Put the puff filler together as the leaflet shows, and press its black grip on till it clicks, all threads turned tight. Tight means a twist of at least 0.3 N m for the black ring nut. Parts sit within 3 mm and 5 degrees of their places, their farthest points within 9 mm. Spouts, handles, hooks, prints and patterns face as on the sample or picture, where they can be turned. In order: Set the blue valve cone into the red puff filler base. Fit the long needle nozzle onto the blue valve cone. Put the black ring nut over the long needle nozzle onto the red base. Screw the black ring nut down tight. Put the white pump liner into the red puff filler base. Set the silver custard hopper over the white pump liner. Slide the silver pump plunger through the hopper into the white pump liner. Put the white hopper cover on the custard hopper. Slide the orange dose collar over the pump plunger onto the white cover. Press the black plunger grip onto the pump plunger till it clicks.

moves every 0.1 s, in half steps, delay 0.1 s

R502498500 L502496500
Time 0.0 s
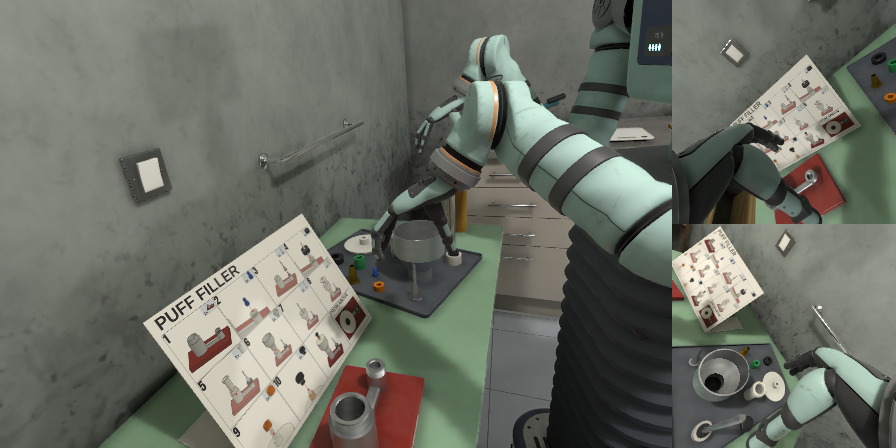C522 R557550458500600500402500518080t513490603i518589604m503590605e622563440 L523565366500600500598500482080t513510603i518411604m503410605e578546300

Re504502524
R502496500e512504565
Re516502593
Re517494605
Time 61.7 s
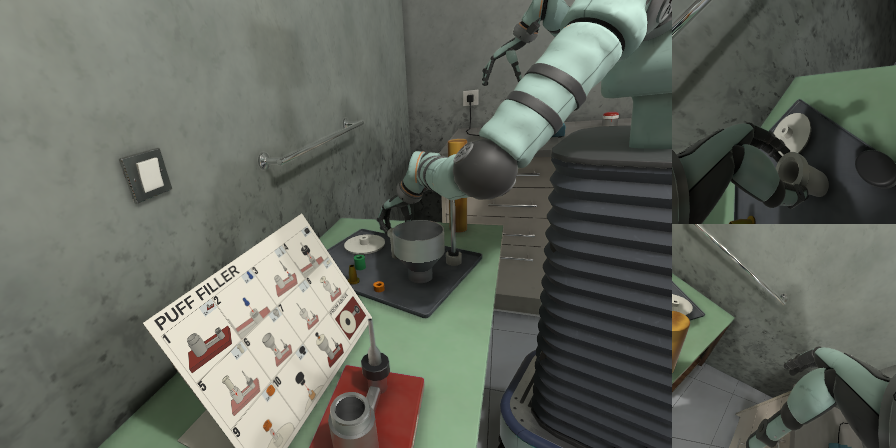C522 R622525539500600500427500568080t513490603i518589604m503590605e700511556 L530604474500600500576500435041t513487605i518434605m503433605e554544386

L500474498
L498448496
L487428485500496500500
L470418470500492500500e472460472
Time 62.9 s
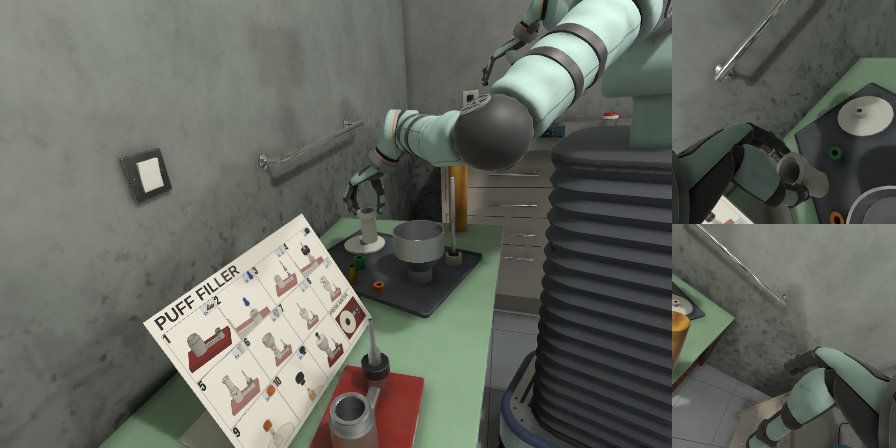C522 R622525538500600500427500568080t513490603i518589604m503590605e700511556 L509576444500600501592500461041t513488605i518434606m504434605e549525362

L464480402500466502500e511454449
L468482400500466502500
L470484398498464500500
L472484398498464500500
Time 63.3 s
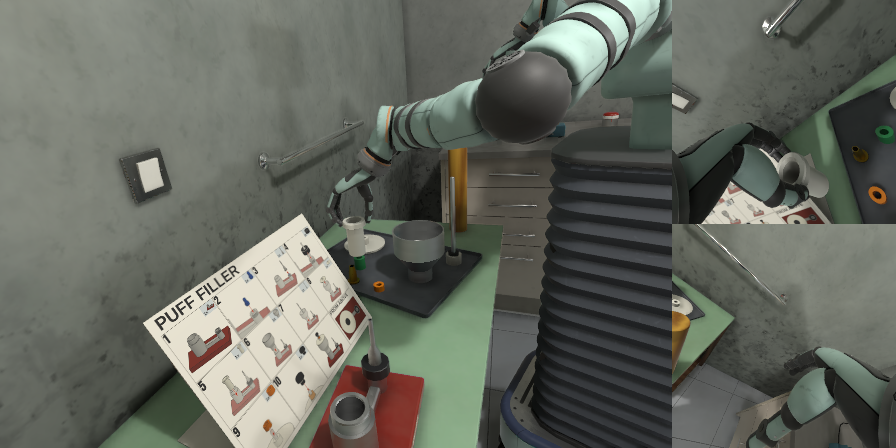C522 R622525538500600500427500568080t513490603i518589604m503590605e699511556 L501573422500600501599501486041t513488605i518434606m504434605e551514350

L476488396500464500500
L480490397500464500500
L482490397498466500500
L483490395498468500500
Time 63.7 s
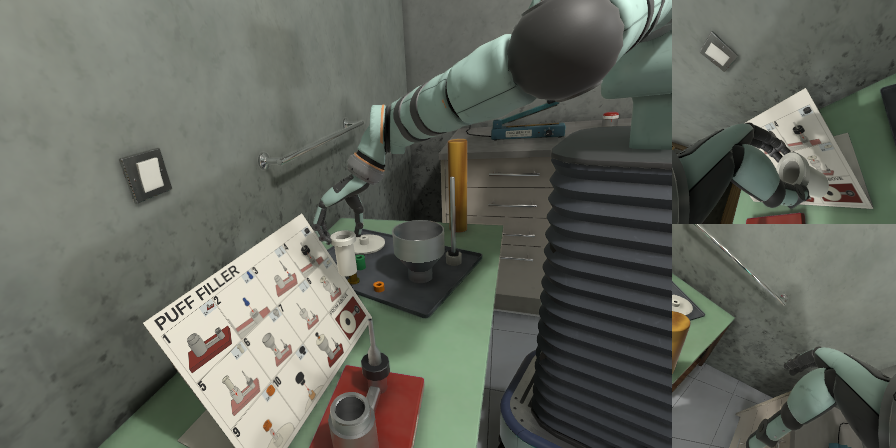C522 R622525538500600500427500568080t513490603i518589604m503590605e699511556 L496571400500600502599500513041t513488605i518434606m504434605e556503341

L487492393498468500500
L489494393498468502500
L491494393498472502500
L495496393498474500500
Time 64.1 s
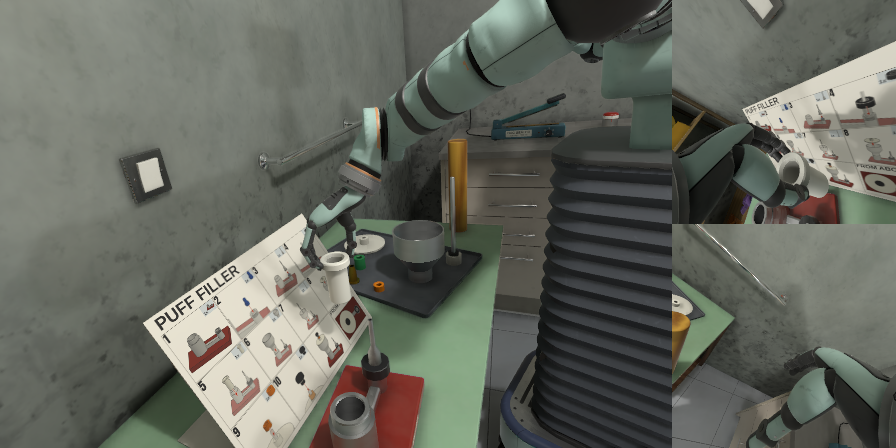C522 R622525538500600500427500568080t513490603i518589604m503590605e699511556 L492570376500600501593500537041t513488605i518434606m504434605e560491336

L499498394500476500500
L501500394500478500500
L505504394498484500500
L508510400498490502500
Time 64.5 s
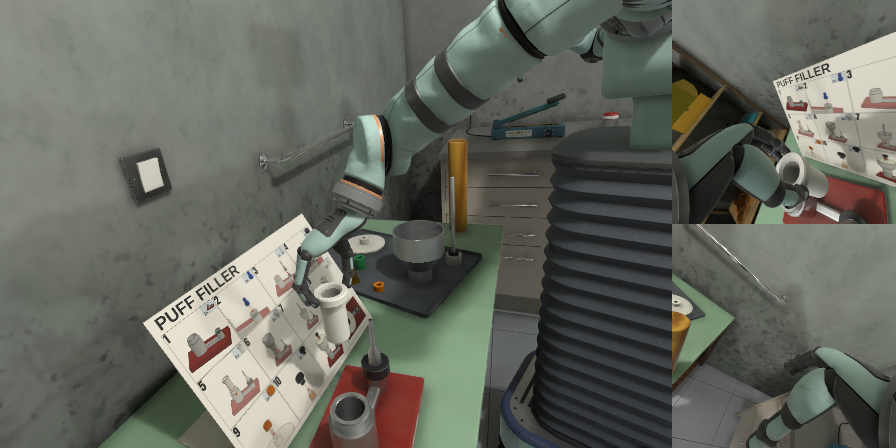C522 R622525538500600500427500568080t513490603i518589604m503590605e699511556 L491570353500600502585499553041t513488605i518434606m504434605e565486332

L511518419
L512522439e517510489
L508520464e508512495
L505516486e502516498
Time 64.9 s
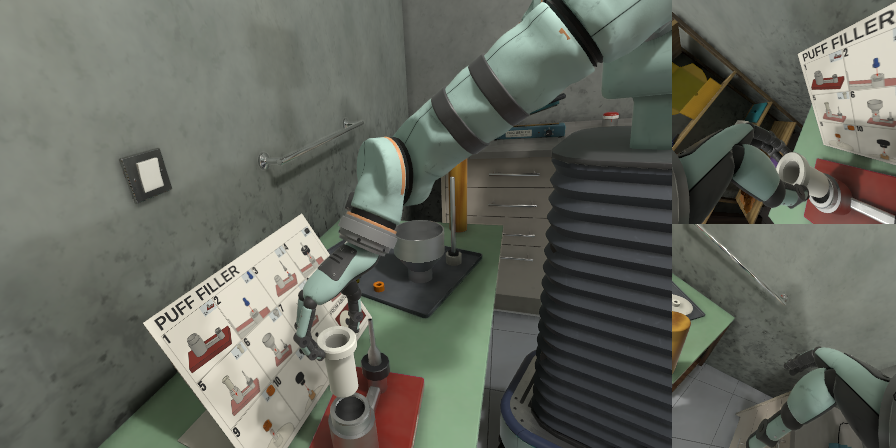C522 R622525538500600500427500568080t513490603i518589604m503590605e699511556 L493574335499600501583500556041t513488605i518434606m504434605e571488328

L504508498
hold
hold
Lt502488498
